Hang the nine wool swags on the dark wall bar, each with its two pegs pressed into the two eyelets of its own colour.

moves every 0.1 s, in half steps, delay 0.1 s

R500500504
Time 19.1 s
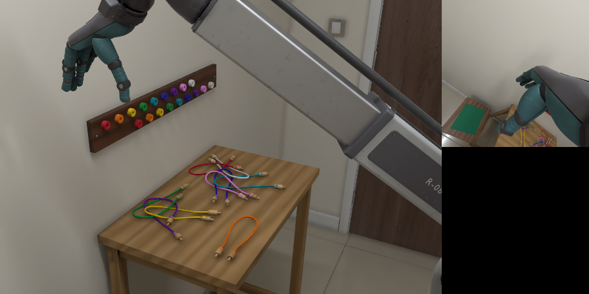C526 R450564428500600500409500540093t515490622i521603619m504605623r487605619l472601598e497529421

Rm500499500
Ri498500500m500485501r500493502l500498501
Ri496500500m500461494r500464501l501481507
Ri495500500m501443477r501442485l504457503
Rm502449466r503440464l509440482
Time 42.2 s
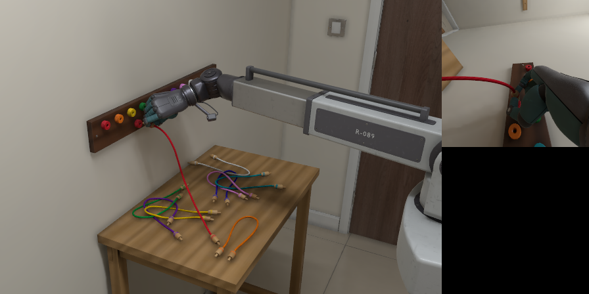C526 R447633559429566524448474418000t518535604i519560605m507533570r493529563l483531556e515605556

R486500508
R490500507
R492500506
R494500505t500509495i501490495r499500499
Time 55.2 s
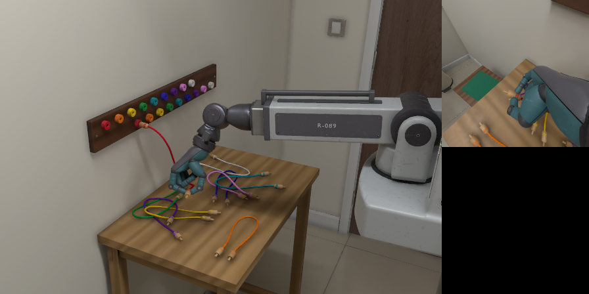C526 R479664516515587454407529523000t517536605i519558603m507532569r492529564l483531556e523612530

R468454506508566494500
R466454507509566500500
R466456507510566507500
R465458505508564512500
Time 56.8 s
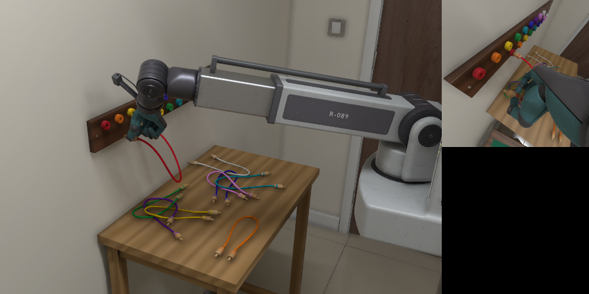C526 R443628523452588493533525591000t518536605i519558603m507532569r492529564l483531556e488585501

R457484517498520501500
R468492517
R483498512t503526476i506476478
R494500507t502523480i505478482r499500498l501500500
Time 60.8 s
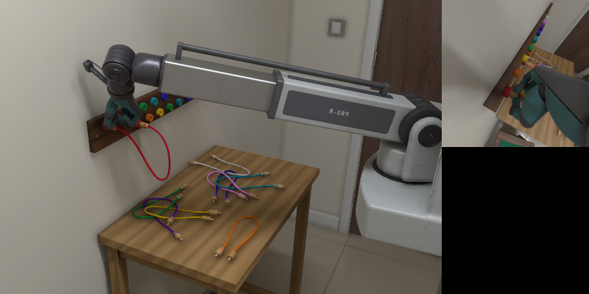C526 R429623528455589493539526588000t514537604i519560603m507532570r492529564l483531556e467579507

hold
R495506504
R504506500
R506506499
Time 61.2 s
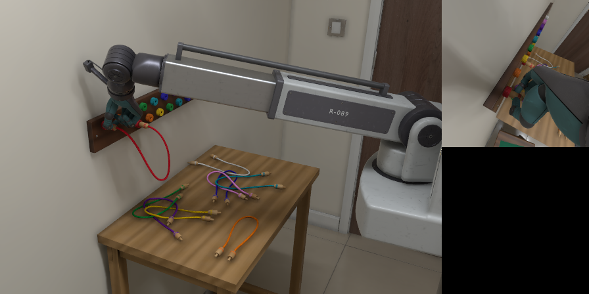C526 R429623528455589494539526588000t514537604i519559603m507532570r492529564l483531556e468579507

hold
R503502503
hold
hold
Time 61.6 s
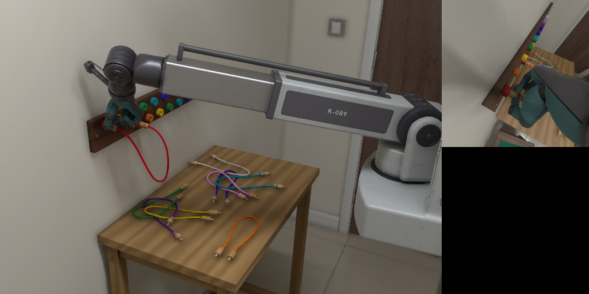C526 R429624528455589493538526589000t516537605i519559603m507532570r492529564l483531556e469579506

Rt505522484i505479485r500500499
R499502503t501506497i501495497r500500499
Rt500499500i500501500r499500500l499500500
R503500501r499500500l499500500
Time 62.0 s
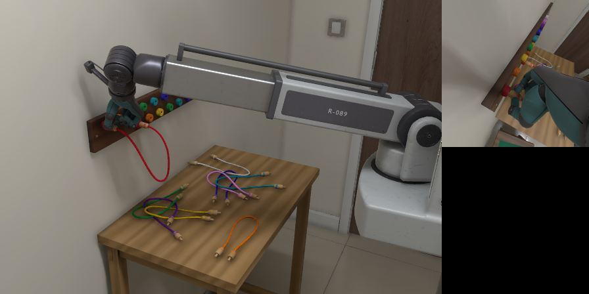C526 R429624528455589493538526589000t516536605i519559603m507532570r492529564l483531556e469579506

R520492491500498500500t500499499i500501500r500500499l501500500
R540486478500494500500t500499499i500501500r501500500l501500500
R558486459500484500500t500496500i499504501
R567492444500474500500t501492501i499507502m500501507r500500504l500500502
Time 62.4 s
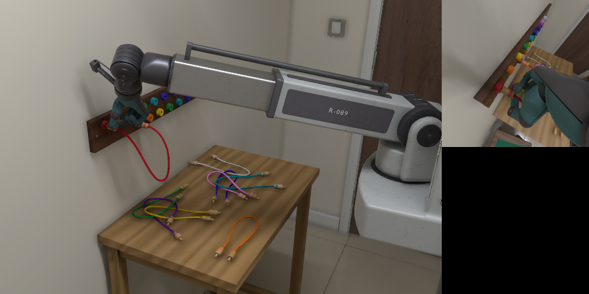C526 R435622525455589492536526590000t516535604i519561603m507532570r492529564l482531556e473577504

R568504432499466498500t501492500i499508502m500501511r499501509l500500508
R565516425499462498500i499505501m499502511r499501510l500500510
R558528424498458501500m499503509r499502509l500501509
R552536424498456501500m499503506r500501503l500500505
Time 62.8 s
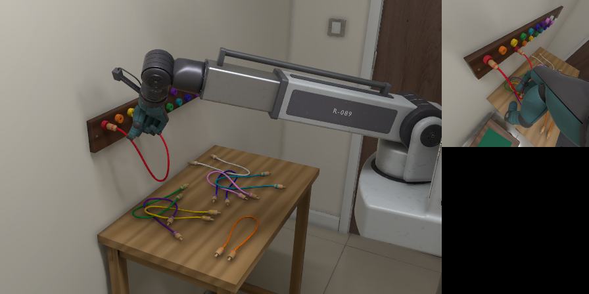C526 R449623509459589481512526596010t517526604i518569605m506534581r492530573l482531564e491578496

R546542427499454498500m500501503r500501503l500501504
R540546427499454498500m500501502
R535550427497454499500l500501502
R534552428497454499500l500501502
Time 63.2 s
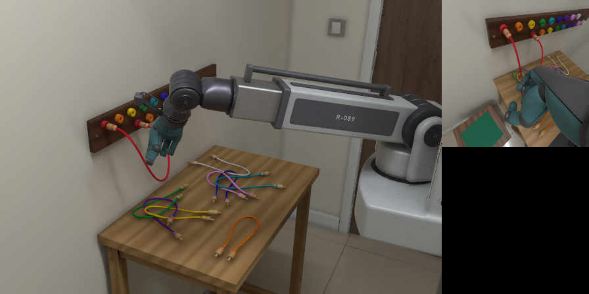C526 R459633492467589469481526595011t517526604i517569605m506536586r492531577l482531569e507586488

R534552428498454501500l500501502
R531556427498454501500
R528560426497456499500m500500501
R525562428499460498500
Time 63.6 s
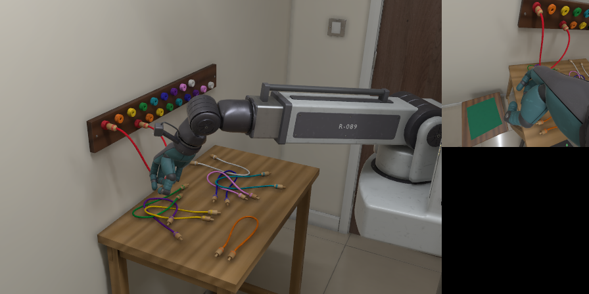C526 R466644476479589460450526583012t517526604i517569605m506536586r492531578l482532570e517596482

R522560431500464500500
R519558435498468501500
R517552444497476499500
R512542453497484499500
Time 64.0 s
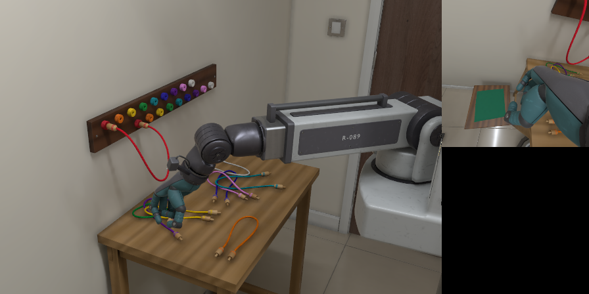C526 R471657461490589456431526568012t517526604i517569605m506536587r492531578l482532570e522606476

R506524473
R503508492500498500500
hold
hold
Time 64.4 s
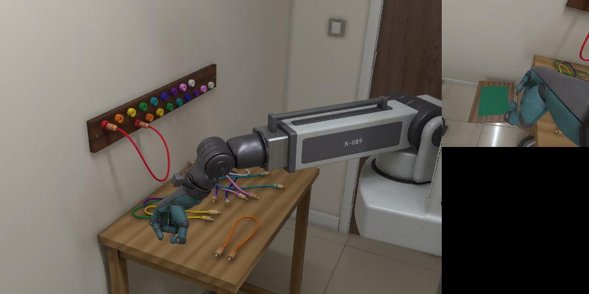C526 R473662456492589455428526565012t517526604i517569605m506536587r492531578l482532570e523611472

R497500503
hold
R497500503
R498500505
hold
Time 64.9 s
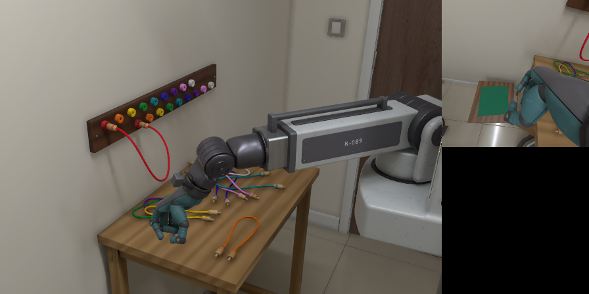C526 R473662456492589455428526565012t517526604i517569605m506536587r492531578l482532570e523611472

hold
hold
B500497500
B499490500
B499479500
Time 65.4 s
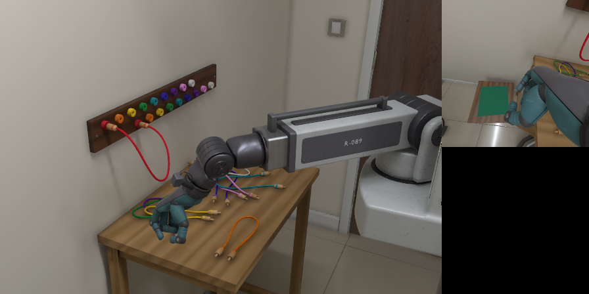C526 R473662456492589455428526565012t517526604i517569605m506536587r492531578l482532570e523611474

B498467500
B498456500
B497447499
B497440499
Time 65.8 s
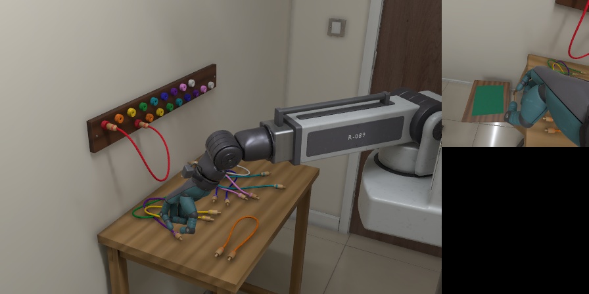C526 R478662468492589455428526565012t517526604i517569605m506536587r492531578l482532570e529611484

B496435500
B496432500
B496431500
B496432500
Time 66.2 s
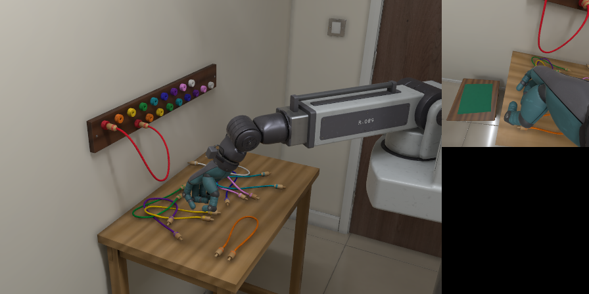C526 R491662492492589455428526565012t517526604i517569605m506536587r492531578l482532570e541611508

B497436500
B497441499
B497448499
B497457500
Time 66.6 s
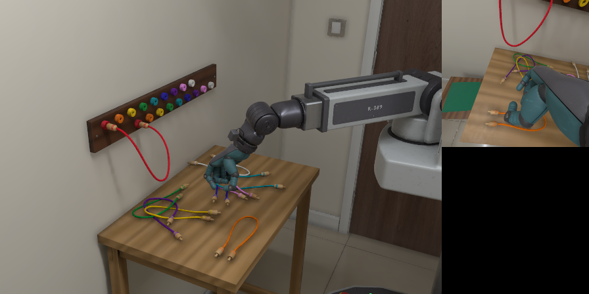C526 R503662516492589455428526565012t517526604i517569605m506536587r492531578l482532570e553611532

B498468500
B499479500
B500490500
hold
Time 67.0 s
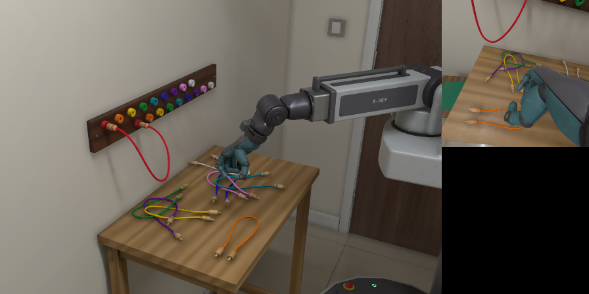C526 R510661529492589455428526565012t517526604i517569605m506536587r492531578l482532570e560611545

hold
hold
hold
hold
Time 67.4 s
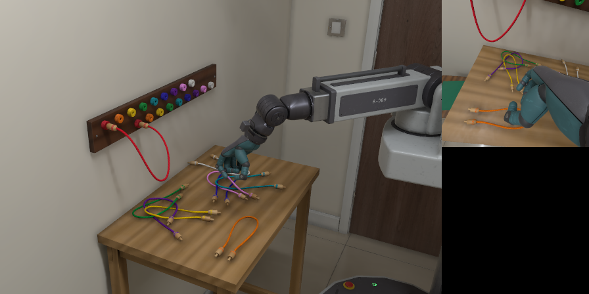C526 R510662529492589455429526565012t517526604i517569605m506536587r492531578l482532570e560611545

R505514487502494504500
R511532466504488509500
R519550450507480515500
R521560440508472518500
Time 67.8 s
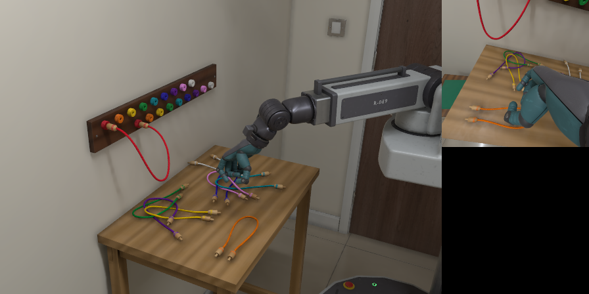C526 R511665526491589456425523562012t517526604i517569605m506536587r492531578l482532570e562614543

R522568436510468522500
R520570436509466525500
R516570442506468524500
R510566449503472521500
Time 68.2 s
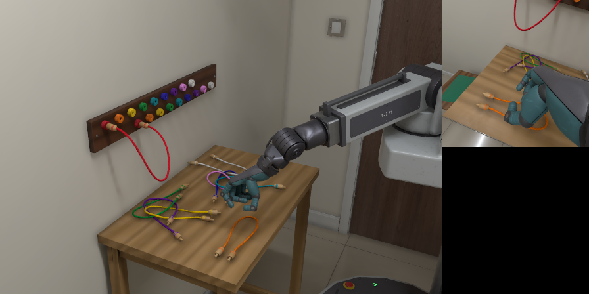C526 R515681511486591460410504543012t517526604i517569605m506536587r492531578l482532570e571632534

R504558461502482514500
R500548471501490508500
R500530485500494504500
hold
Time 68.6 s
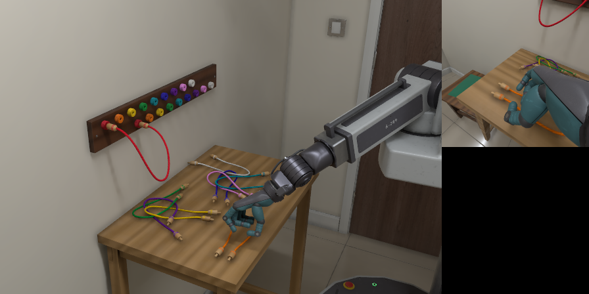C526 R516691503482590460405495532012t517526604i517569605m506536587r492531578l482532570e573641530

hold
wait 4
R499498503
hold
hold
